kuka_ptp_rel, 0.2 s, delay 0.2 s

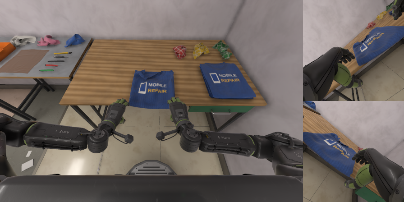R joints 34 44 -84 132 -29 -80 85, 403 -100 857, 51 5 -86, 85 10 51, 70, tips 14 4 124, 21 89 125, 4 89 125, -13 90 121, -28 92 108. L joints 57 54 -110 135 -26 -76 100, 393 136 853, 47 -8 -88, -86 17 -48, 70, tips 15 -4 124, 21 -89 125, 4 -89 125, -13 -90 121, -28 -91 108. Torso joints 424. Base. Head 0 55. Camera 94 0 1383, 57 0 -82, 0 -100 0

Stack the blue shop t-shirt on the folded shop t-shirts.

R: PTP_REL {A1 -3.17, A2 -2.63, A3 -1.32, A4 -5.14, A5 -9.30, A6 -2.18, A7 4.02}
L: PTP_REL {A1 -2.22, A2 1.39, A3 -0.90, A4 -5.08, A5 -12.58, A6 5.50, A7 7.40}
L: GRIP(70.4)
